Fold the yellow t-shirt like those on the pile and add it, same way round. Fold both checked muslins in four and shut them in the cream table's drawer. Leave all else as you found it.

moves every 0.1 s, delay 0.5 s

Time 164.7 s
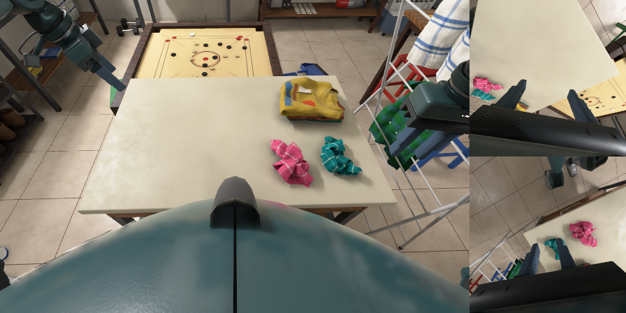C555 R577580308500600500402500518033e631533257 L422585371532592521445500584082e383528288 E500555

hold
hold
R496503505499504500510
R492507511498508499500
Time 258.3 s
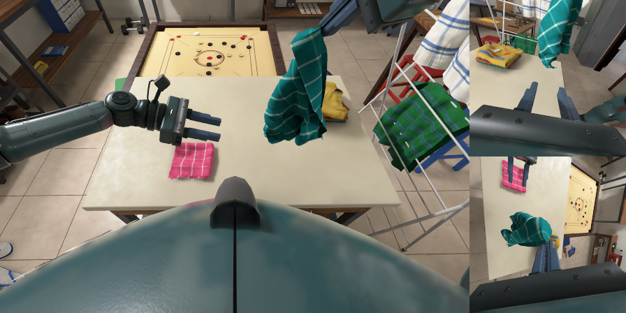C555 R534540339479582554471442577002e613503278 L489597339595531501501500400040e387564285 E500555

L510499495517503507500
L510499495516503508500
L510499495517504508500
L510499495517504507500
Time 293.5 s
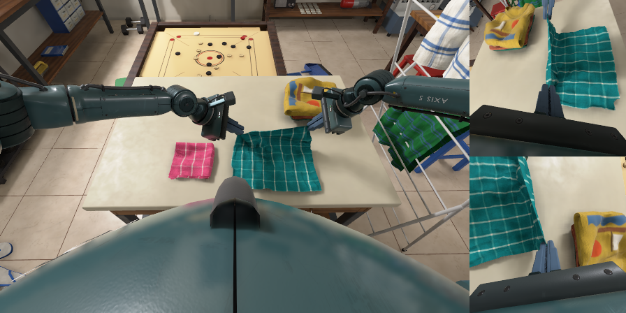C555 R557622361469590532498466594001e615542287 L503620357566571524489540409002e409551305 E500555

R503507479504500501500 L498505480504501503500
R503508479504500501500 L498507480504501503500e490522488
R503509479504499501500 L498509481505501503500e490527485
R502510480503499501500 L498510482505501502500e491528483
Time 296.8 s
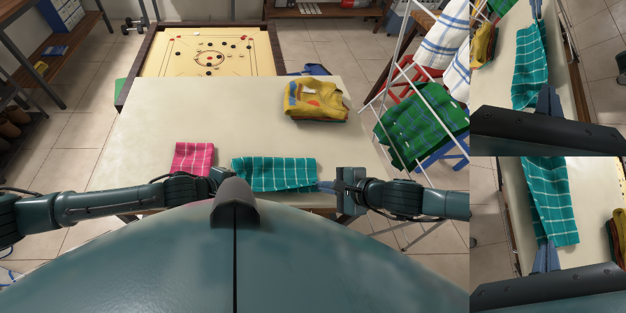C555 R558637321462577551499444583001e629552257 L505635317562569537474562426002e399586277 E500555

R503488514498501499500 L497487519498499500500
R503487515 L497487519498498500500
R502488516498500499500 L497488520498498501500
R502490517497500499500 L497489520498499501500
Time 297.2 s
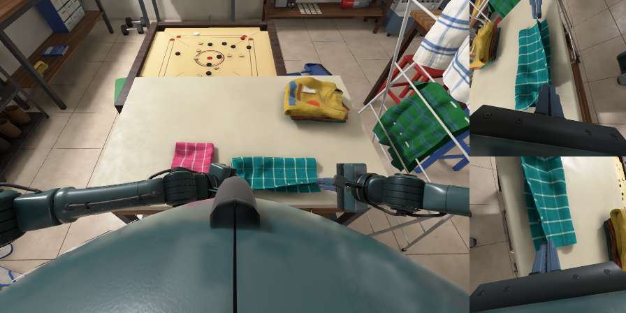C555 R558635324462577550499445583001e629551258 L505632320562569537475562426002e399584279 E500555

R503491518497501499500 L497490521497499500500e501486513
R502491519497501499500 L497490521497498500500e501486513
R502492519 L496491521497498500500e502488511
R502493520498501499500 L497493521497498500500e503489510
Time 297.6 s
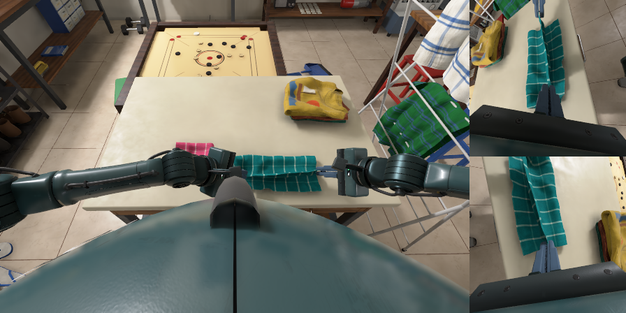C555 R558629330462579549498447585001e628548261 L505627328562570535477560423002e400580285 E500555

R503497521498501499500 L497496523
R502501519498500499500 L497501521499499501500
R502505509 L497505510
R503508497501500500500 L497507497501500501500
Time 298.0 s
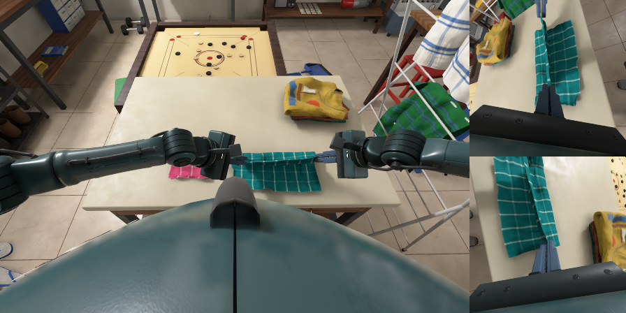C555 R558625338464581546498450587001e626547267 L505622336563570533479557420002e401575290 E500555

R503510487503500501500 L497510488503501502500
R502511483503500501500 L497511485503501503500
R503512482502500501500 L497511484503500502500
R503513481502500501500 L497512483503500502500
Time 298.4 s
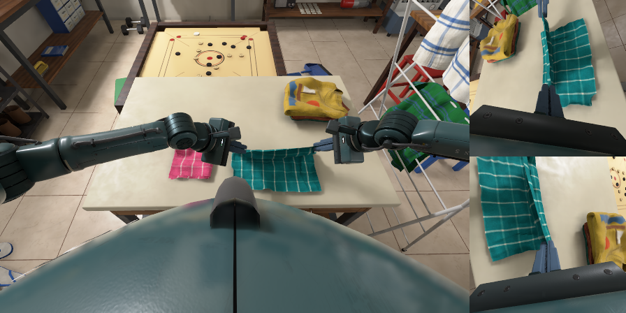C555 R558625345465583544498453588001e624547272 L505622343563570532480555419002e403573292 E500555

R503513481503500501500 L497513483503501503500
R503513481 L497512483503501503500e497508491
R503513482502500500500 L497512483503501502500e496508490
R502512483502500500500 L497512484503500502500e497509489
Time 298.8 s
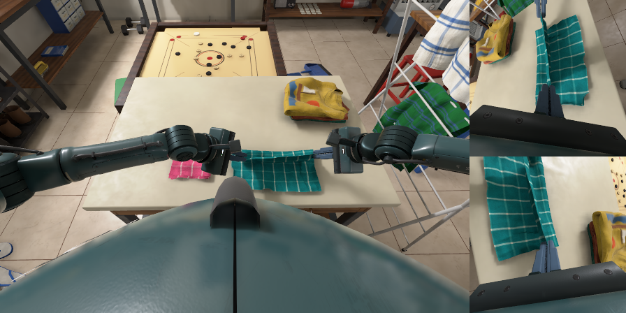C555 R558629339463580547498449586001e626549267 L505627336563570534478558422002e402577289 E500555

R503510485502500500500 L497510487502500502500
R503507490 L497507492501500502500
R503504495 L497504497
R503502498500501500500
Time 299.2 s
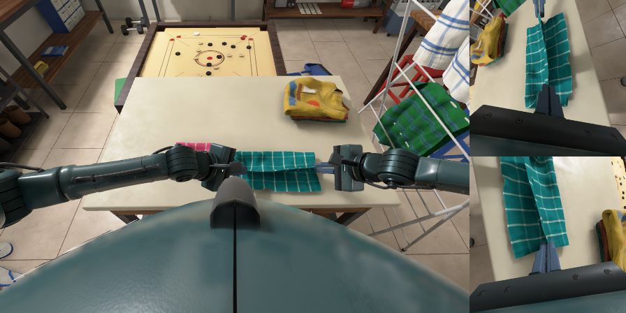C555 R558634331462578550498446584001e627552262 L505631328563569536475561425002e401581284 E500555

hold
hold
R502502499500500500520 L497501502501500501520
hold
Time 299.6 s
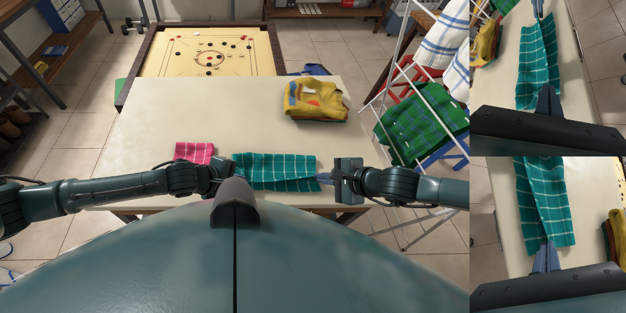C555 R558637327462577551498444583001e628553259 L505634324562569537475563426002e400584281 E500555

L496501501500499502500
L499499501
hold
R500500500
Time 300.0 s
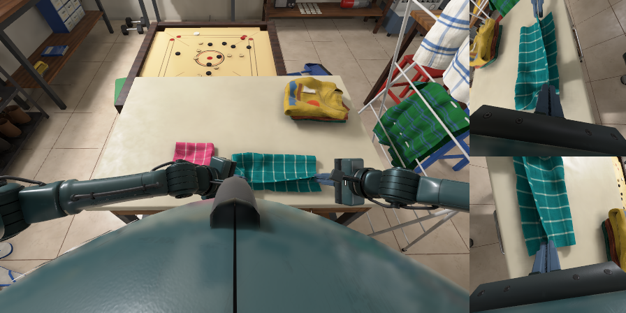C555 R558637327461577552499444583001e628553259 L505634324562569537474563427005e400584281 E500555

hold
hold
hold
R503499496 L496499496
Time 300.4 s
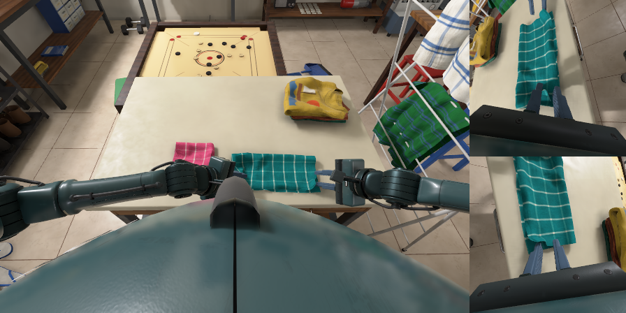C555 R559637326462577551499444583021e628553259 L504635324561570538474563426022e400584281 E500555

R506498491 L491498490
R509496485 L487497485
R511494483 L484495483
R511491488498499498500 L482491486500501502500
R508488494496497495500 L482487491500503504500
R506485499495495493500 L483485495499504506500
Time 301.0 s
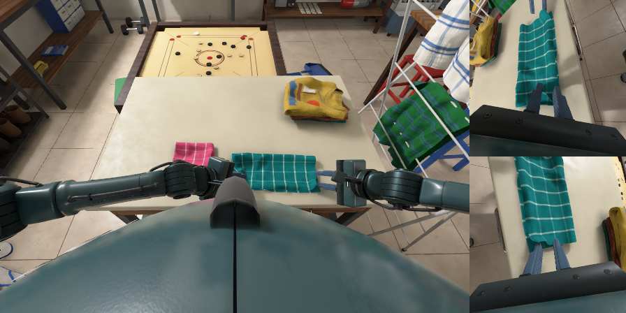C555 R560637325462577551499444583021e629552257 L502634322561570538474563426022e398583279 E500555

R504483502495494493500 L482483497499504508500e488477509
R503482503495494493500 L482481499500505508500
R502482504494494493500 L482482501500506508500
R498483506495493493500 L481483503500507508500
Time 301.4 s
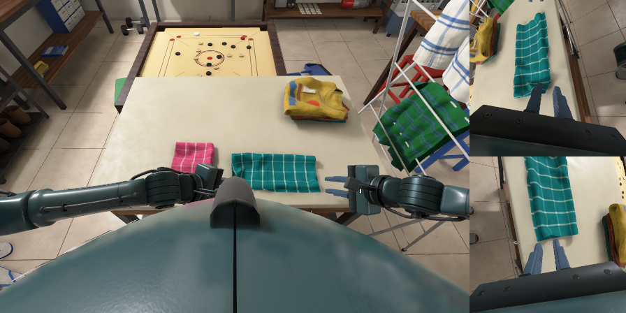C555 R565633319463579549495446584021e631547252 L495630316559571537471562427022e391580275 E500555

R494484507497492494500 L481484505501508508500
R492484507497491494500e497496515 L480484507501509508500
R492485507497491494500 L480485507501509507500
R493485508497492494500 L480485507501509507500
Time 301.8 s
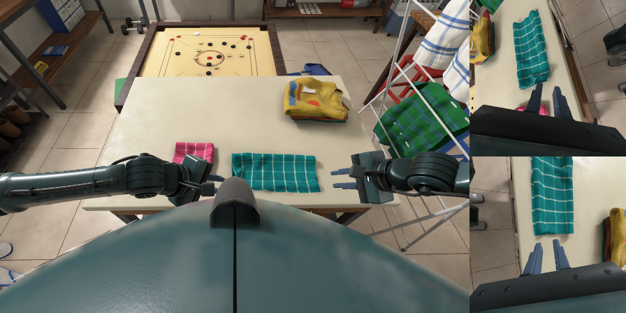C555 R566625321469587539482455587021e631543253 L487622316553578532458557430022e386570278 E500555

R493485507497492494500 L480485507501509508500
R493484508497492494500 L481484507501509508500
R492484508497492494500 L480484507501509508500
R492484508497492494500 L479484507501509508500
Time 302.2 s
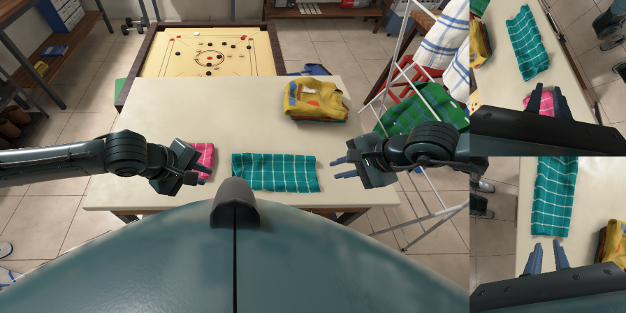C555 R563618324472591530467461586021e630542259 L478615318547584527443553437022e381560279 E500555

R493485507497492495500 L480485507501509507500
R495488505498493496500 L485488506501507505500
R496492504499495497500 L490492504501504504500e498491500
R498496502499498498500 L495496501
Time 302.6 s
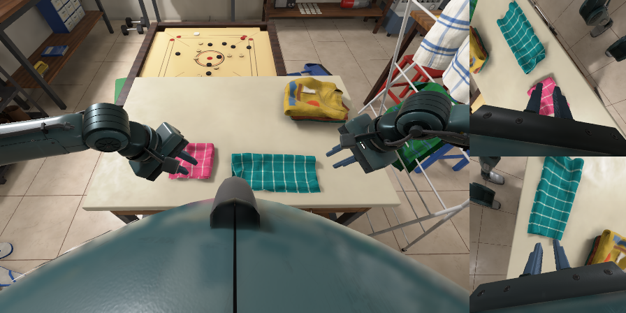C555 R560611327478595523453469583021e627541267 L469608321540589522429546447022e378552279 E500555

L499499500500501501500
hold
hold
hold
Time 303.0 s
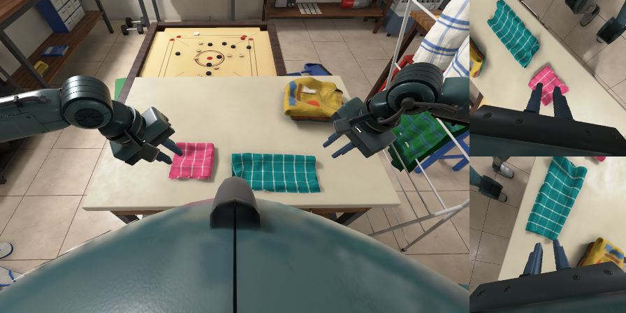C555 R557605330482597517443475578021e624540273 L462603323534592520420540456022e377547278 E500555

hold
R492502502500496499518
R482504503499492497500
R473505504499489496500e481500529
R467505505499486495500e477499533
R464505505499485495500
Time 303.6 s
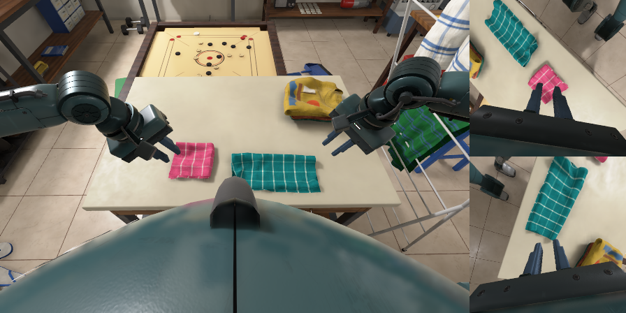C555 R557605330483597517442476578021e624540274 L462602323534592520419539456022e377547278 E500555

R464506505498485495500
R464506505498484494500
R464506505499484494500
R465509505499485495500
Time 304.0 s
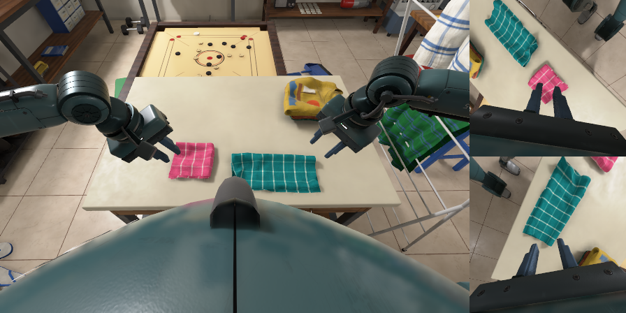C555 R548607331485598514431480570039e616540285 L462602323534592520419539456022e377547278 E500555

R466512504498485495500
R468514503497485495500
R467515503497485496500
R467516503498484495500
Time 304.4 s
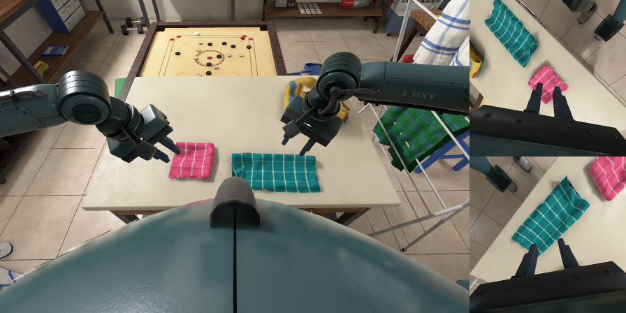C555 R532609333491599508415489551039e601542299 L462602323534592520419539456022e377547278 E500555

R469516503498485495500
R473522503498488497500
R479527503499491498500
R486524502500493499500
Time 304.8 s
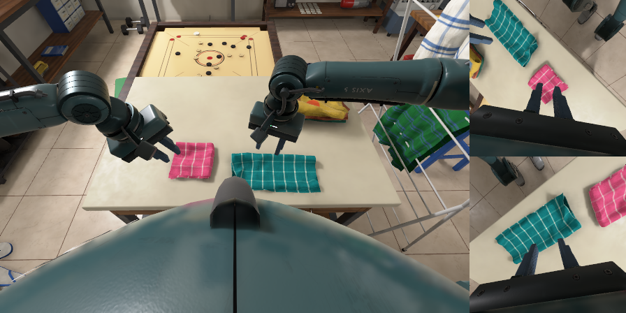C555 R517615335498600503405497530039e584545308 L462602323534592520419539456022e377547278 E500555

R491516501501495500500
R496508501501498500500
hold
R500500500500500500500
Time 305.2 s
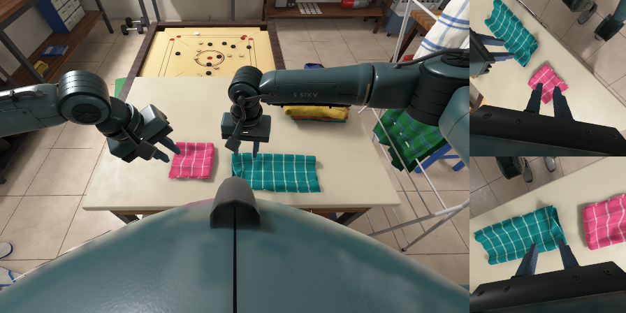C555 R504624337504600499401504510039e568550312 L462602323534592520419539456022e377547278 E500555

hold
R500501500
R500504500
R500507500
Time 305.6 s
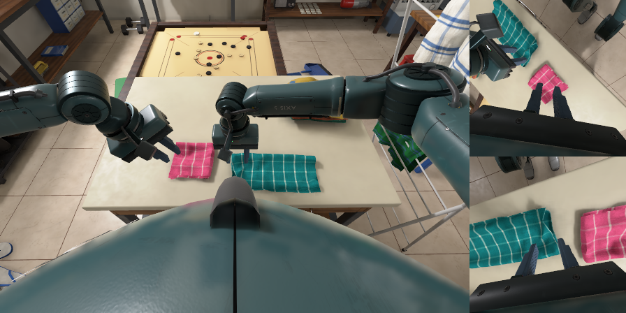C555 R501630337505600500400505504039e565553312 L462602323534592520419539456022e377547278 E500555

R500510500
R500513500
R500514500500500501500
R500515500
R501514501
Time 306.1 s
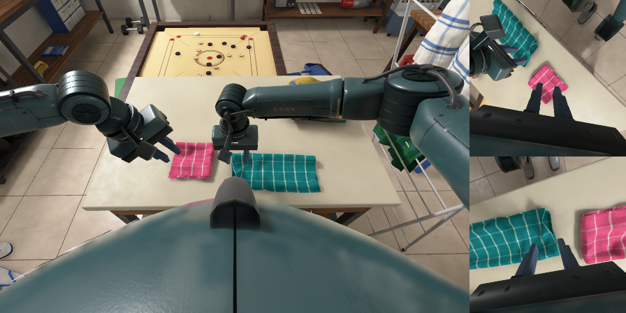C555 R501632337505600500400505504039e564553312 L462602323534592520419539456022e377547278 E500555

R500514500
R499511500
R500507500
R500503500
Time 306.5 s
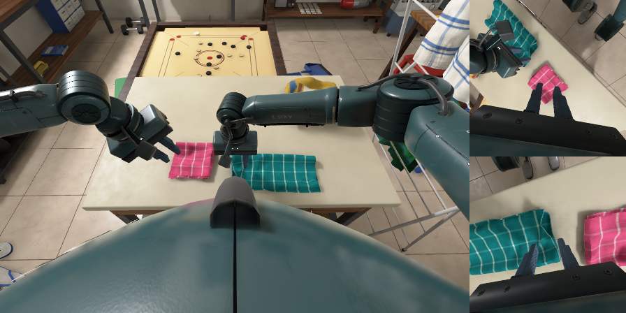C555 R501638337504600500400504504039e563557311 L462602323534592520419539456022e377547278 E500555

hold
hold
hold
R501503500500500500500
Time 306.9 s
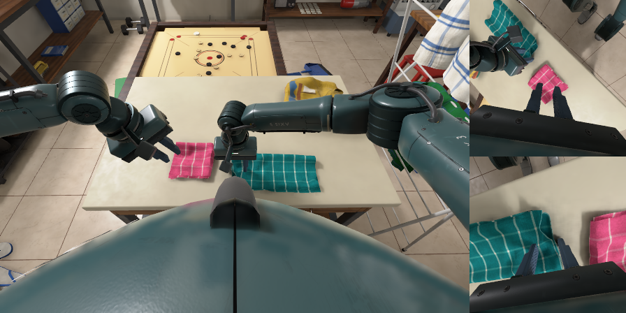C555 R501642337504600500400504504039e562559310 L462602323534592520419539456022e377547278 E500555

R501504500
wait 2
R501504500500500500495
hold
R500504499500500499495
R500504499
